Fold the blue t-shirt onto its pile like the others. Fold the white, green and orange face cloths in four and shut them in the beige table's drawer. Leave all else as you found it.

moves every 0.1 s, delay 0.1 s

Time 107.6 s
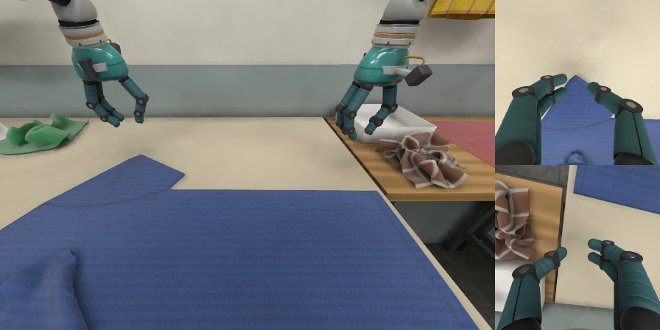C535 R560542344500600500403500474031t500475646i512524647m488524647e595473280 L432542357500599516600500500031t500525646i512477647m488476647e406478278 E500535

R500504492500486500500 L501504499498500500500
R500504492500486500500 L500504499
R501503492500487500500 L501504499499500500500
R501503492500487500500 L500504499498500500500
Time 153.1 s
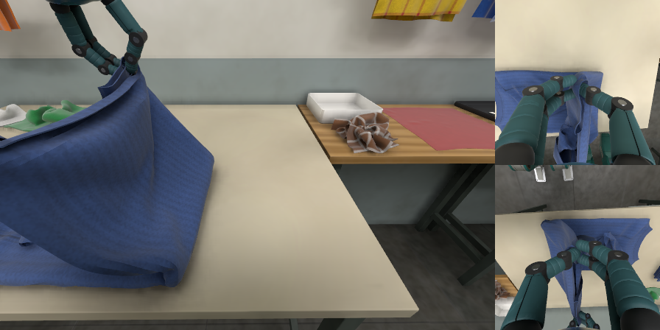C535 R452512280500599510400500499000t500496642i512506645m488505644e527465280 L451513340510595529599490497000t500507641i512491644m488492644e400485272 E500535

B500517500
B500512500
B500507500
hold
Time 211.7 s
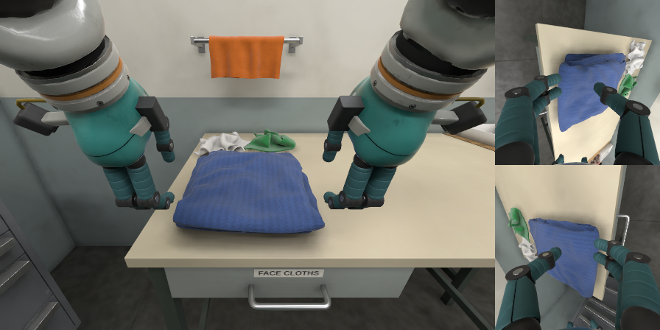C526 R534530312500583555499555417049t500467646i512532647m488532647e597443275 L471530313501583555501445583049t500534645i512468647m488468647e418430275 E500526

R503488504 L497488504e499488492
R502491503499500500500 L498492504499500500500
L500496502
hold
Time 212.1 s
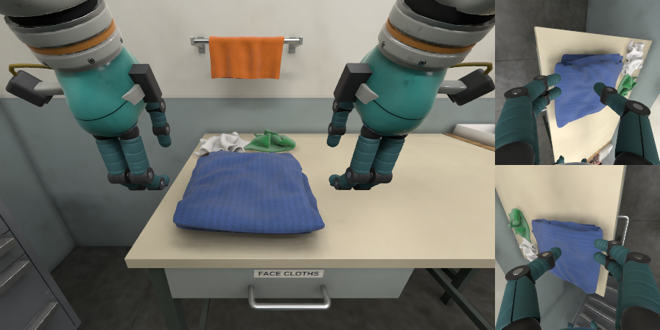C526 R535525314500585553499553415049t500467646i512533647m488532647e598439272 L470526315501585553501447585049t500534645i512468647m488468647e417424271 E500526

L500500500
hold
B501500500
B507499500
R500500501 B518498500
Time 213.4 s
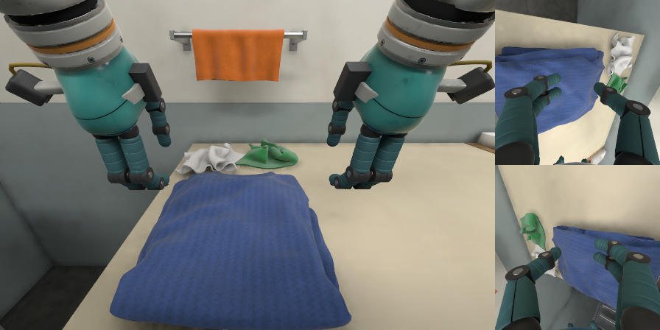C526 R535525314500585552499552415049t500467646i512533647m488532647e598438272 L470526314501585553501447585049t500534645i512468647m488468647e417424270 E500526

B541495499
B531496499
R500499497 B518497500
hold
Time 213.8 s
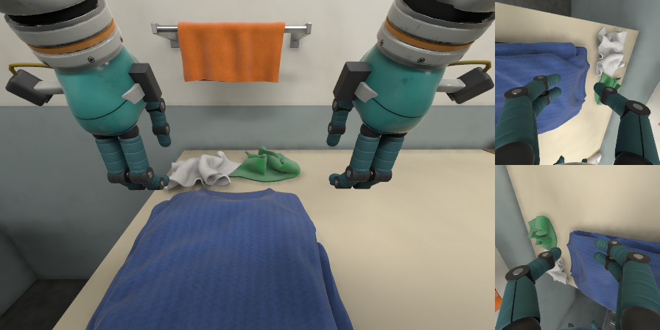C526 R535525314500585552499552415049t500467646i512533647m488532647e598438271 L470526314501585552501448585049t500534645i512468647m488468647e417424270 E500526

hold
L500498497500500500500
hold
hold
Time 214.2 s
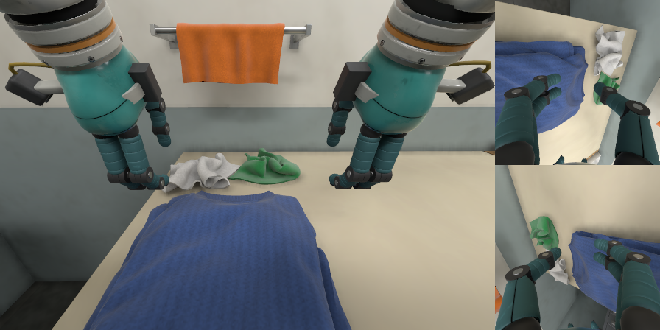C526 R535525314500585553499553415049t500467646i512533647m488532647e598439272 L470526314501585553501447585049t500534645i512468647m488468647e417424271 E500526

L500501501
hold
hold
hold
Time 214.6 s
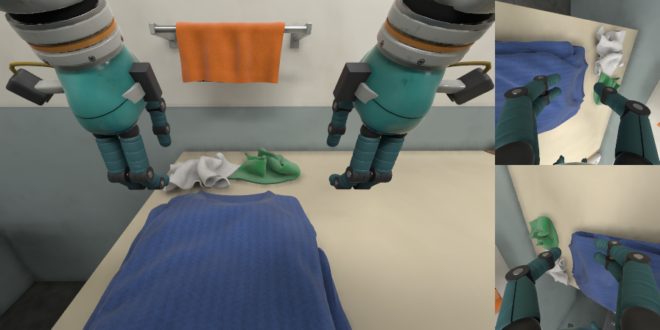C526 R535525314500585552499552415049t500467646i512533647m488532647e598438272 L470526314501585552501448585049t500534645i512468647m488468647e417424271 E500526

hold
R502500500500502501500 L500500503500502501500
R504499500499504502500 L500499507500505503500
R507500500499507503500 L500500511500508505500
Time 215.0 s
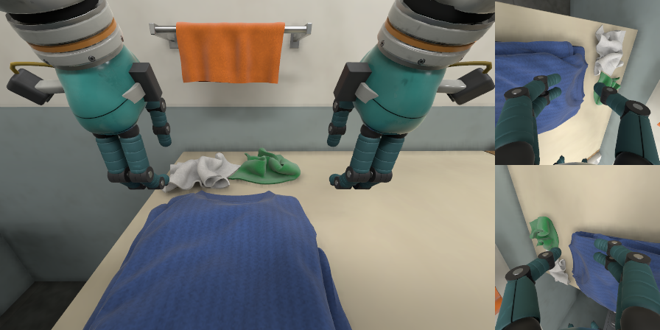C526 R535525314500585552498552415049t500467646i512533647m488532647e599439272 L470526315501585552502448585049t500534645i512468647m488468647e417424271 E500526

R509501500498509504500 L500501513501510507500
R509502500498510505500 L500502514501511507500e503503503
R509502500498510505500 L500501515500512507500e498506503
R509502499498510504500 L499502515500511507500
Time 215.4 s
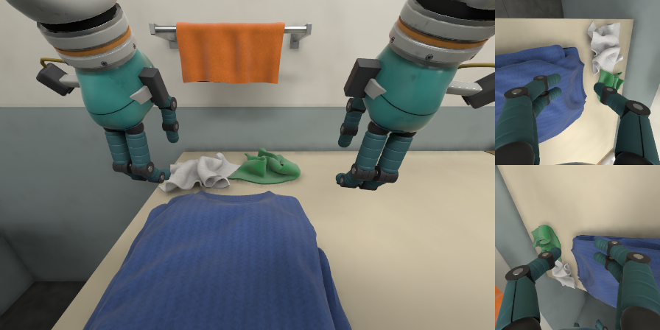C526 R538525314502586550484550415049t500467646i512533647m488532647e601439270 L470526320500585553519448583049t500534645i512468647m488468647e419424271 E500526

R509501500498510504500t500501500i500499500m500499500 L499502514500511507500i500501500m500501500
R509501500498509504500 L500501514500511507500t500496500i500503500m500503500e501505503
R509501500498509504500 L500501515500511506500t500500501i500501500m500501500e497509504
R509502500498510505500i500499500 L500502514500511506500t500496500i500503500m500503500e500506503
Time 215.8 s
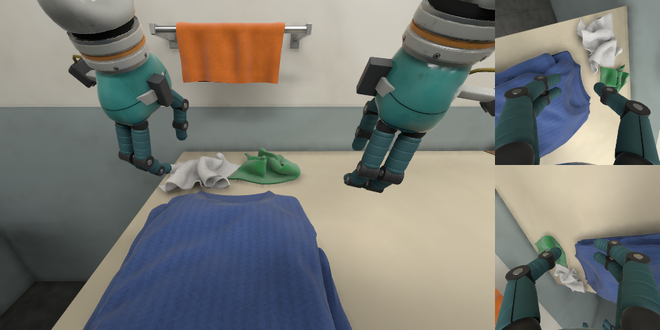C526 R543526314503588547469546417048t500467646i512532647m488532647e604440269 L470527327500585552539452578048t500533645i512468647m488468647e419426273 E500526

R509502500498510505500t500501500m500499500 L500502514501511507500t500501500i500500499m500501500
R509500500499510504500 L500500515501511507500t500500499i500499500m500499500
R510502499498510504500 L500503514500511507500t500501500i500499500m500499500e502506504
R509502500498509504500 L500502515500512507500e498509504
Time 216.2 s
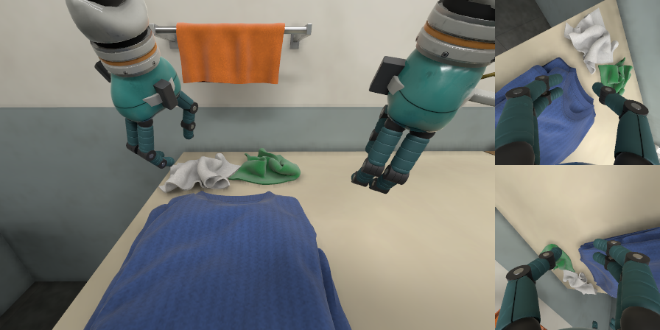C526 R547527313504589544453541422047t500468646i512531647m488531647e608441267 L469528333500585552556457570045t500532645i512470646m488470647e421428274 E500526

R509502500498509504500t500501500m500499500 L499502515500511507500m500501500e500507504
R509501500498510505500i500499500 L500501514501511506500t500499500i500501500e505503503
R510502500498510505500 L500502514500511507500e507502503
R509501500499510504500 L500500515500511507500t500496499i500503499m500503499e507502503
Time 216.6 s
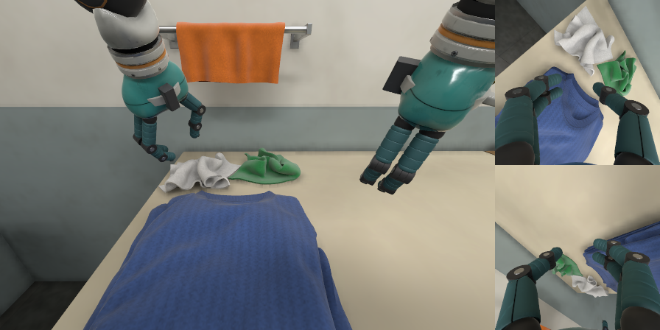C526 R551528313504591541439535429045t500468646i512531647m488531647e611442264 L469529339500585552572463559046t500532646i512469646m488470647e422431276 E500526

R509502500498510504500t500501500m500499500 L500502514500511507500t500499500i500501500m500501500e507503504
R509501500498509504500i500499500 L499502514501511507500
R509501500498509505500 L500501515501511507500e502507503
R509501499498510505500i500499500 L500501514500511506500
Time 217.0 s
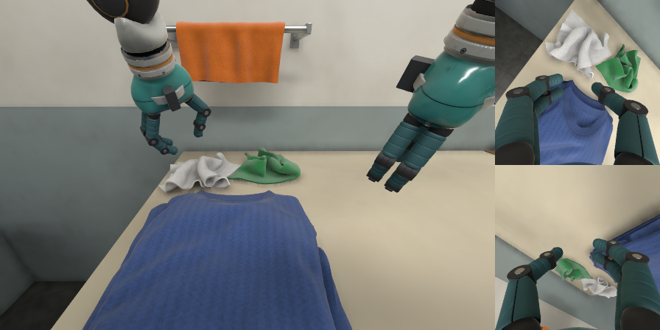C526 R555528313504592538427529438044t500469646i512531647m488530647e614443262 L469529346500585552585472545043t500530645i512470646m488471646e425432278 E500526

R509502500498510504500t500501500m500499500 L500502514500511506500
R510502500498509504500i500499500 L500503515500511507500t500499500i500501500
R510502500498509504500 L500502515500511507500i500501500
R509502500498510504500i500499500 L500500514501512507500t500496499i500503499m500503499
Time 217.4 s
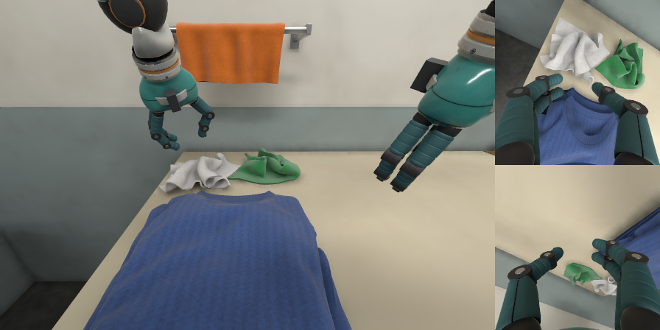C526 R559529313503594535417522449043t500470646i512530647m488529647e617444259 L469530352500585552593482530043t500531645i512470646m488471647e426436279 E500526

R509501500498510505500i500499500m500499500 L500501514501512507500t500499500i500499500m500501500
R509501500499510505500i500499500 L500502514500511507500i500501500
R509502500499509504500 L500502514500510507500i500500501
R508501500498508503500 L500501513501509506500
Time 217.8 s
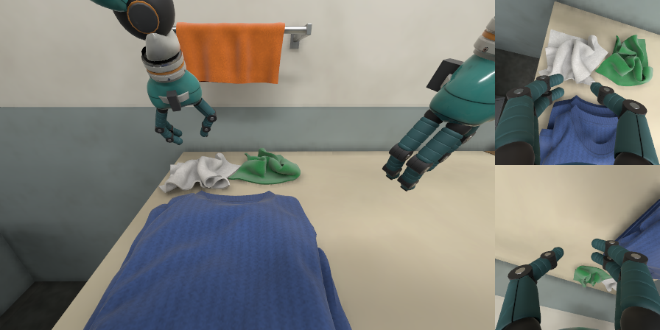C526 R563530313501595532409514462042t500470646i512529647m488529647e620445257 L469531359500585552599492513040t500529645i512471646m488472646e428439281 E500526

R506501500498506503500 L500501510501508504500
R504501500499504502500 L500501507500506503500
R503500500500503502500 L500500504500503502500
R502500500500502501500 L500500502
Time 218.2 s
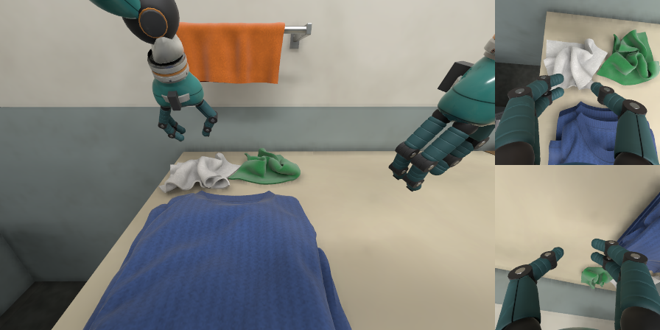C526 R566530313500595530405510470041t500470646i512529647m488528647e621445255 L469531363500585552600499501040t500529645i512472647m488472646e430442282 E500526

L499500501
L499501500500501500500
hold
L500500500500500500500
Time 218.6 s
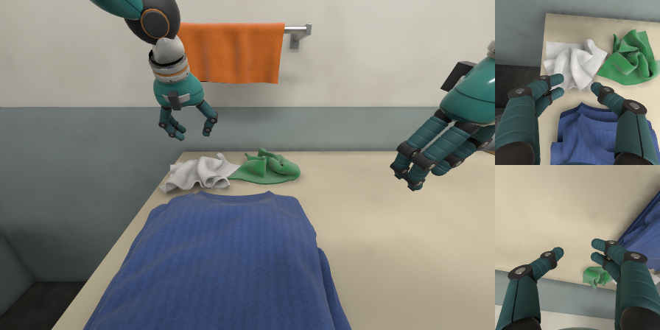C526 R566530313500595530404509472041t500470646i512529647m488528647e622446255 L469532364500585552600500500040t500529645i512472647m488472646e430443282 E500526

hold
hold
hold
R500501500 L500501500
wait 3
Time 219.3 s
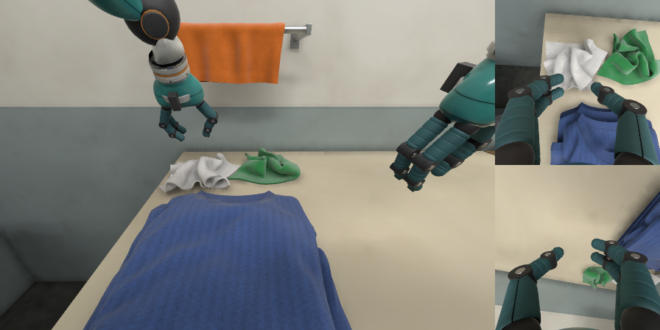C526 R566531313500595530404509472041t500470646i512529647m488528647e622446255 L469532364500585552600500500040t500529645i512472647m488472646e430443282 E500526

hold
B500502500
B500504500
B500507500
B500508500
B501508500
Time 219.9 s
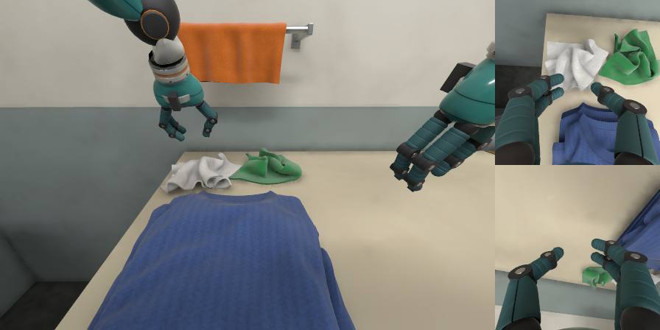C526 R566531313500595530404509472041t500470646i512529647m488528647e621446255 L469532364500585552600500500040t500529645i512472647m488472646e430443282 E500526

B501507500
hold
hold
hold
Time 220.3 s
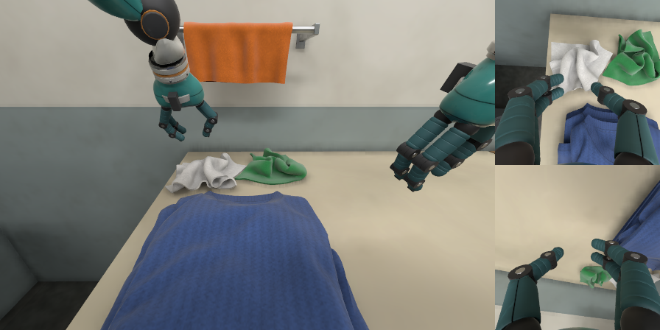C526 R566531312500595530404509472041t500470646i512529647m488528647e622446254 L469532364500585552600500500040t500529645i512472647m488472646e430443282 E500526

hold
hold
hold
hold
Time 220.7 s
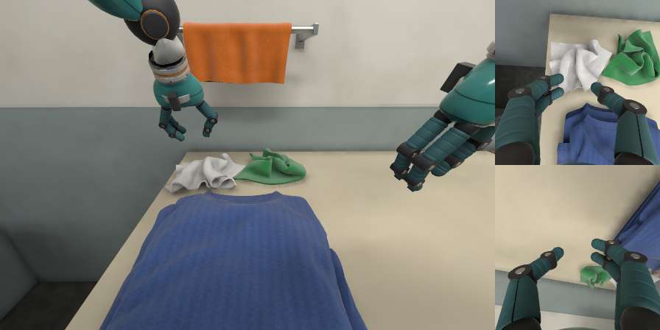C526 R566531313500595530404509472041t500470646i512529647m488528647e621446255 L469532364500585552600500500040t500529645i512472647m488472646e430443282 E500526

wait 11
R500499500 L500499500
R500498500 L500497500
R500498500e504503501 L500497500e496497503
R500498500e506508502 L500498500e493497506
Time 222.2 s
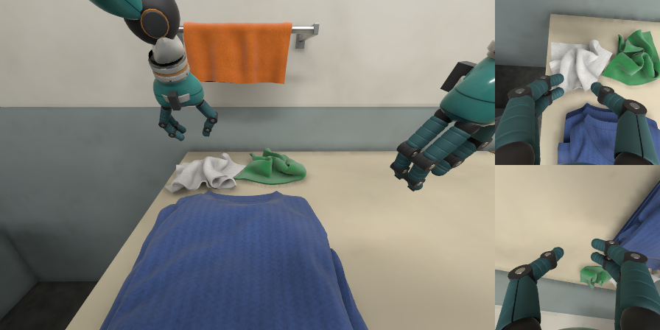C526 R566530312500595530404509472041t500470646i512529647m488528647e622445254 L469531364500585552600500500040t500529645i512472647m488472646e430443282 E500526

R500500500500500500500e508512503 Le491500508
Re508512500 L500493502e489497505
Re508515501 Le489502506
R500498499e507517500 L500498499e489505505
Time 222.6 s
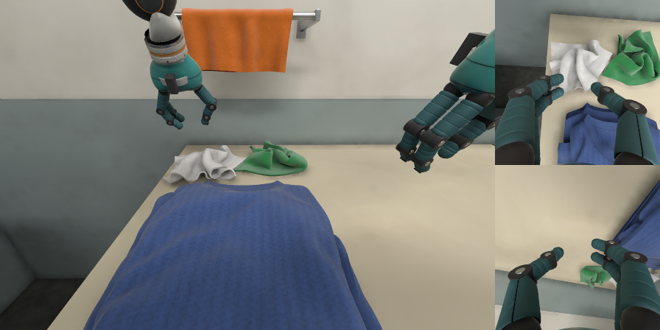C526 R566522313500595530404509472041t500470646i512529647m488528647e624442256 L469523364500585552600500500040t500529645i512472647m488472646e426434285 E500526

R500499500e506518500 L500498500e489507503
Re505517499 L500497501e490507502
R500500500e503513500 L500499501e494507501
Re502511501 L500504499e496509501
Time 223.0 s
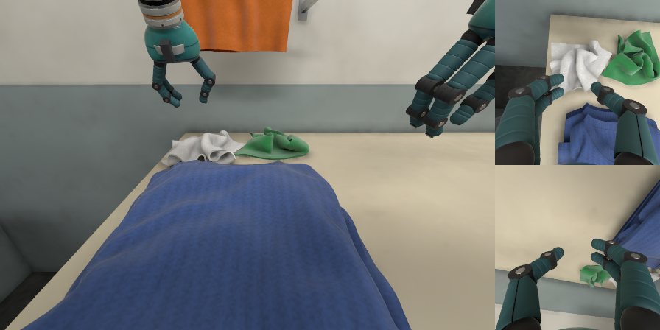C526 R566510314500595530404509472041t500470646i512529647m488528647e627438257 L469511365500585553600500500040t500529645i512472647m488472646e421426288 E500526

R500501501 Le497504500
hold
hold
hold
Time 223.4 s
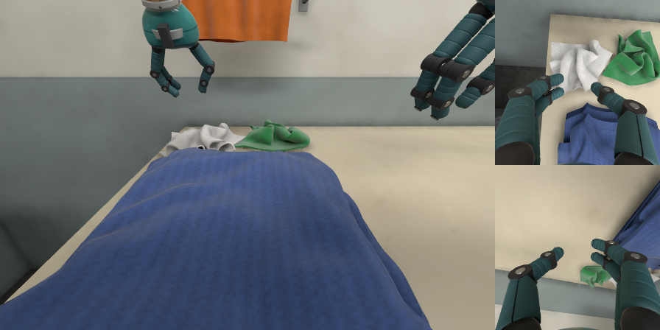C526 R566506314500595530404509472041t500470646i512529647m488528647e628437257 L469507366500585553600500500040t500529645i512472647m488472646e420423289 E500526

hold
L500502500
R499501500t500501500i500499500
R494501504499501501500 L499501500499500500500
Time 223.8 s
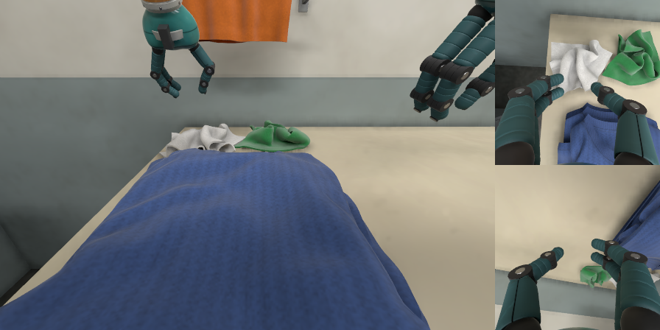C526 R566506314500595530404509472041t500470646i512529647m488528647e628437257 L469507366500585553600500500040t500529645i512472647m488472646e420424289 E500526

R488500510 L497501500498501499500
R480500517499502502500 L494502500497501498500
R474501521499503504500m500499500 L492502500497501497500i500501500
R471501523499504504500 L492502500497501497500m500501500
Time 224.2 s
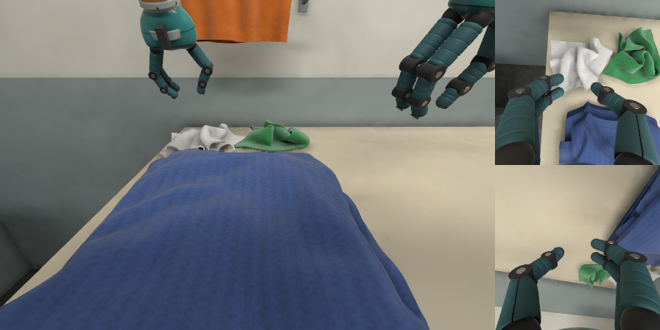C526 R561506319499596529404507473040t500471646i512528647m488528647e624437263 L467508365502586550600499499040t500529645i512472647m488472646e418425289 E500526

R471500524499504504500 L492502500496501497500
R471500524499503504500 L492502500496501497500
R471501523499503505500t500501500i500499500 L492502499496502497500i500501500
R471501523499504505500 L492503499496502497500t500499500m500501500
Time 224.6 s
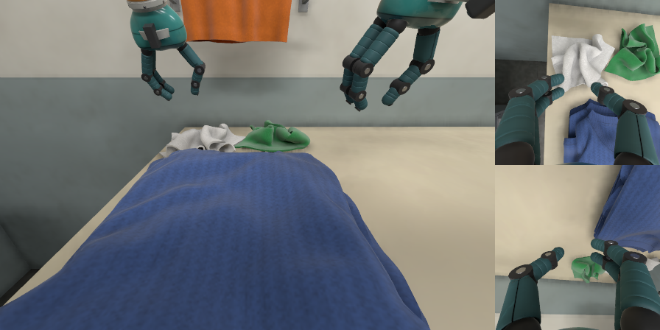C526 R548507329494596527402500479040t500471646i512528647m488528647e615439276 L464509365507589545600494498040t500529645i512473647m488472646e414427288 E500526

R471501523499504505500 L492504500496501497500
R471502523499504505500e474503520 L492504500496501497500
R471502523499504505500t500501500m500499500 L491504499495502497500i500501500
R471501522499505505500i500499500 L491504500495502497500t500499500
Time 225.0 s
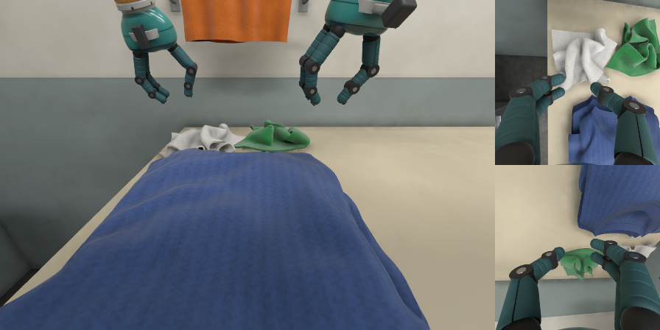C526 R535507339489596526401492485038t500472646i512527647m488528647e604441285 L460510365512591540599489496038t500528645i512473647m488473646e410430287 E500526

R470501521498505506500 L491505500495502496500t500500501
R470502520498505506500m500499500 L490506499494502496500t500499500m500501500
R469503520498504506500 L490507499494502496500
R469505520498503505500 L490507499494501496500
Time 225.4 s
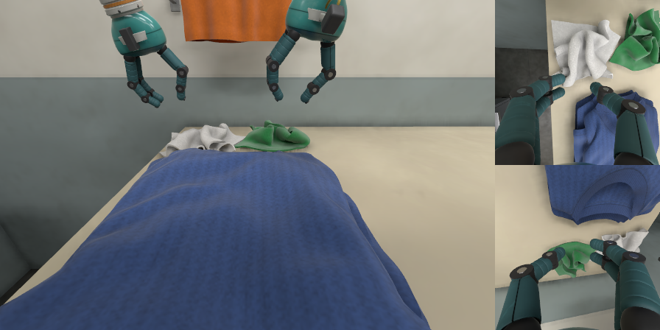C526 R522507349483596524402484493037t500473646i512526647m488527647e592444292 L456512364518593531598483494037t500528646i512474647m488473646e406434287 E500526

R469507519498501504500e468507512 L490509499494501497500
R470511518498499503500 L490511499494501497500
R471514517498499503500 L490512499494501497500
R472519516497500503500 L490514499494500497500
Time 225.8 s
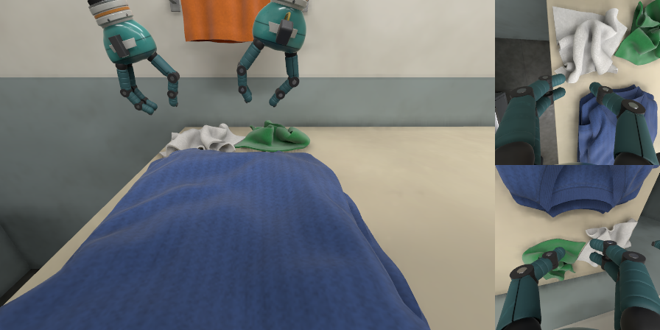C526 R508511358477595520403478495036t500473646i512526647m488526647e578448298 L452516363523595522597477494036t500527645i512474647m488474646e404439288 E500526

R474521514497500503500 L491514499494500497500
R479520510498499503500 L492514499495501497500
R485518507499499503500 L494512499495501498500
R490514504499500502500 L496509499496500498500
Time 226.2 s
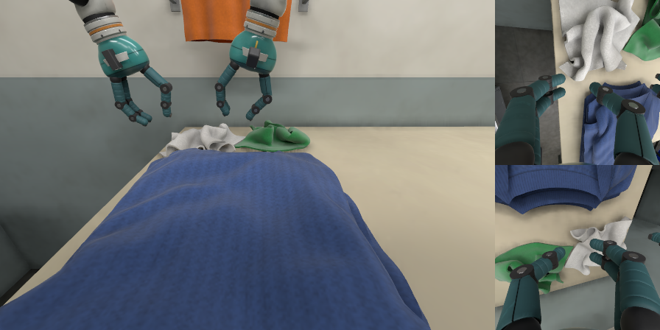C526 R497519363473595515404473496036t500473646i512526647m488526647e564457301 L448522363528595513596472496036t500527645i512474647m488474646e403445289 E500526

R494511502 L497508499498500499500
R496506501 L498505500499500500500
hold
hold
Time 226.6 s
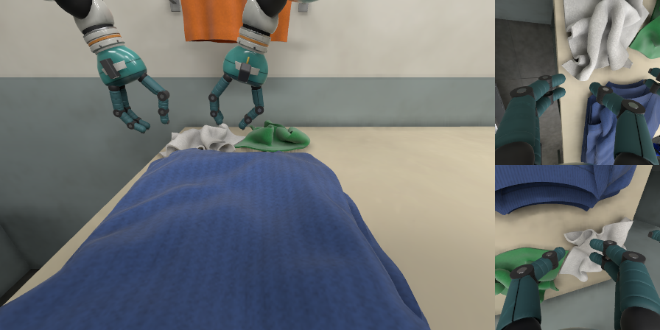C526 R493524364471595514404471496036t500473646i512526647m488526647e560461301 L447526362529595509596471497036t500527645i512474647m488474646e404448290 E500526

hold
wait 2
R500499500 L499499500
hold
L500499500
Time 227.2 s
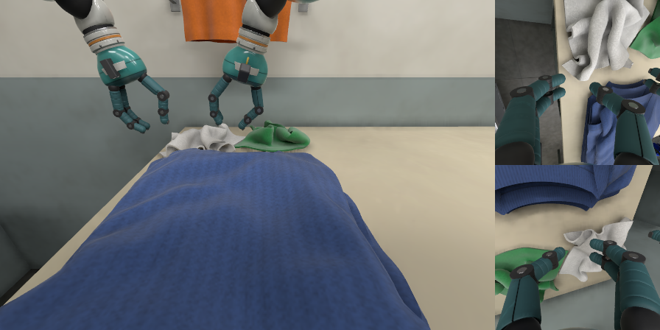C526 R493524365471595514404471496036t500473646i512526647m488526647e560461301 L446525362529595509596471497036t500527645i512474647m488474646e404448290 E500526

hold
hold
R500503501 L500503501500501500500i500501500
R500507502499501501500t500501500m500499500 L500507502499502500500
R501511502499502501500i500499500 L500511502499503500500t500496499i500503499m500503499
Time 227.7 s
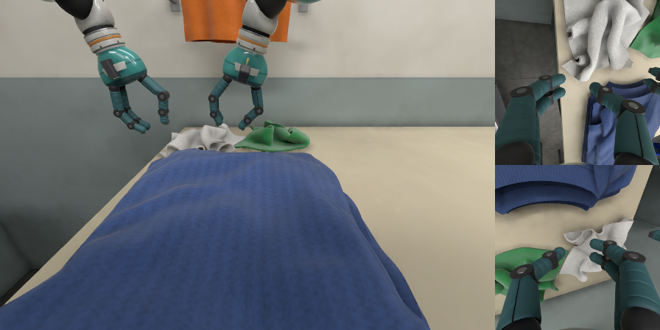C526 R493525365471595514404471496036t500473646i512526647m488526647e560461301 L447526362529595509596471496036t500527645i512474647m488474646e404448290 E500526

R501514502499502500500 L500513503499503500500t500498500i500502500m500502500
R501515502499502500500t500504499i500497499m500497499 L500514504499503500500t500496499i500504499m500503499
R500515502499503500500t500502500i500498500m500498500 L500514504499504500500t500499500i500501500m500502500
R501515503t500504499i500497499m500497499 L500514503499504501500t500496500i500503500m500502500
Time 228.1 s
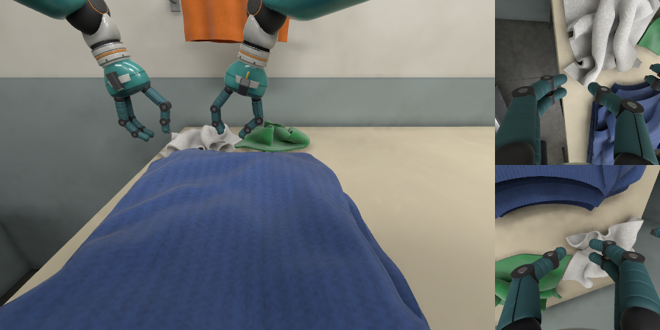C526 R493531366471595514404470500032t500475645i512525646m488524646e558465301 L446532364530595506595471492030t500524645i512477646m488476646e407453292 E500526

R501515503500502501500t500501500i500498500m500499500 L500514503499503501500t500499501i500501501m500501501
R500514502500503501500t500503500m500498500 L501514504499503500500t500497500i500503500m500502500
R500514502499503500500t500500501i500499501m500499501 L501514504499504500500t500500501i500501500m500501500
R501513502t500503500i500499500m500498500 L500512503m500501500
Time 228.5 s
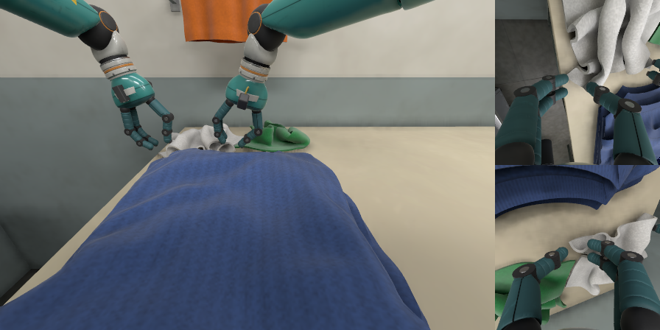C526 R494537367471595514405470504028t500478645i512523646m488523646e556469301 L447538365530596502595471487026t500522645i512479647m488478646e411459295 E500526

R501509502500501500500t500499500m500499500 L500510502500502500500t500501500i500499500
R500506501500501500500m500501500 L500506502500502500500
R500505500500501500500m500501500 L500504501
Re499498500
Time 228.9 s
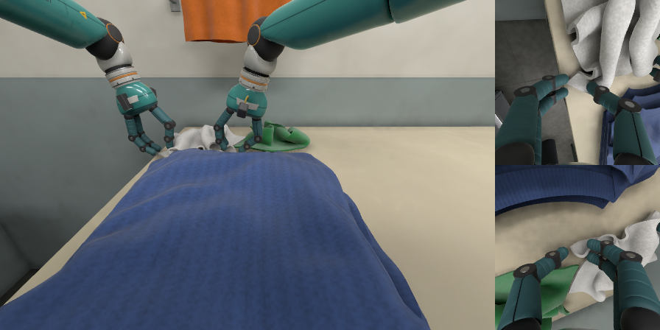C526 R494541367471595514405470506027t500477645i512522646m488522647e554472300 L447542366530596500594471484027t500522645i512479647m488478646e414463296 E500526

L500501500
Ri500501501
Rt500498501
hold
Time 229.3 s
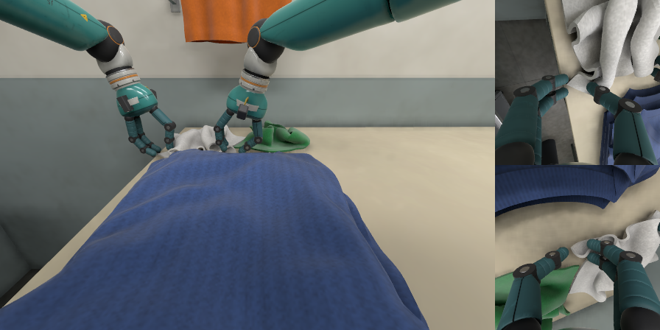C526 R494541367471595514405470506027t500478645i512523647m488522647e554471300 L447543366530596500594471484027t500522645i512479647m488478646e415464296 E500526

R500502501500500501500t500498501i500499500 Lt500498500i500502500m500502500
R500502501500500502500t500503499i500496499m500497499 L500500501499500498500t500496499i500503499m500503499
R499502500500500504500t500509497i500492497m500492498 L501500501499501496500t500497500i500503500m500502500
R499502500500499505500t500516494i500487496m500487496 L501501500499501496500t500496499i500504499m500503499
R499501501501499505500t500517493i500486495m500486495 L501501500499500495500t500489497i500509498m500508498
